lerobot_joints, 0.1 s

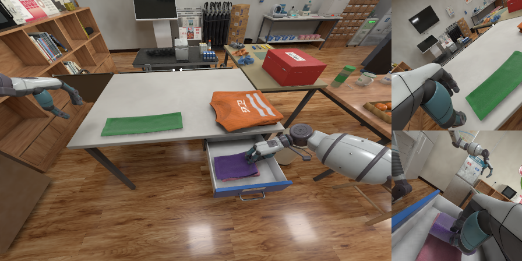R joints 46 70 -39 101 129 -61 -93, 531 -329 726, 1 36 -93, 0 93 36, 4, tips 22 38 154, 31 62 155, 7 63 156. L joints 89 85 -55 114 75 -52 20, 692 457 1012, 13 -3 -99, -97 21 -13, 53, tips 21 -21 154, 30 -95 155, 6 -95 154. Torso joints 401. Base. Head -6 49. Camera 225 -8 1349, 66 -6 -75, -10 -100 0
{"right_j1.pos": 45.8, "right_j2.pos": 70.5, "right_j3.pos": -39.2, "right_j4.pos": 100.8, "right_j5.pos": 129.0, "right_j6.pos": -60.8, "right_j7.pos": -93.2, "right_grip.pos": 3, "right_thumb_x.pos": 22.1, "right_thumb_y.pos": 38.4, "right_thumb_z.pos": 153.7, "right_index_x.pos": 31.0, "right_index_y.pos": 62.4, "right_index_z.pos": 154.9, "right_middle_x.pos": 7.2, "right_middle_y.pos": 62.7, "right_middle_z.pos": 155.5, "left_j1.pos": 88.8, "left_j2.pos": 85.0, "left_j3.pos": -55.4, "left_j4.pos": 114.1, "left_j5.pos": 75.2, "left_j6.pos": -51.5, "left_j7.pos": 20.3, "left_grip.pos": 45, "left_thumb_x.pos": 21.0, "left_thumb_y.pos": -21.2, "left_thumb_z.pos": 153.7, "left_index_x.pos": 29.7, "left_index_y.pos": -94.7, "left_index_z.pos": 154.9, "left_middle_x.pos": 6.1, "left_middle_y.pos": -94.7, "left_middle_z.pos": 154.3, "t1.pos": 401.5, "forward.pos": 0.0, "left.pos": 0.0, "turn_left.pos": 0.0, "pan.pos": -5.6, "tilt.pos": 48.8}

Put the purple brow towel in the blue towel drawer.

{"right_j1.pos": 45.1, "right_j2.pos": 70.2, "right_j3.pos": -38.9, "right_j4.pos": 98.5, "right_j5.pos": 129.4, "right_j6.pos": -62.1, "right_j7.pos": -95.4, "right_grip.pos": 0, "right_thumb_x.pos": 24.0, "right_thumb_y.pos": 69.6, "right_thumb_z.pos": 142.6, "right_index_x.pos": 28.5, "right_index_y.pos": 42.9, "right_index_z.pos": 146.1, "right_middle_x.pos": 7.1, "right_middle_y.pos": 51.8, "right_middle_z.pos": 149.7, "left_j1.pos": 88.9, "left_j2.pos": 85.0, "left_j3.pos": -55.4, "left_j4.pos": 114.1, "left_j5.pos": 75.2, "left_j6.pos": -51.6, "left_j7.pos": 20.3, "left_grip.pos": 44, "left_thumb_x.pos": 20.9, "left_thumb_y.pos": -21.4, "left_thumb_z.pos": 153.7, "left_index_x.pos": 29.6, "left_index_y.pos": -95.2, "left_index_z.pos": 154.0, "left_middle_x.pos": 6.3, "left_middle_y.pos": -95.0, "left_middle_z.pos": 154.0, "t1.pos": 401.5, "forward.pos": 0.2, "left.pos": 0.0, "turn_left.pos": 0.0, "pan.pos": -5.7, "tilt.pos": 48.8}
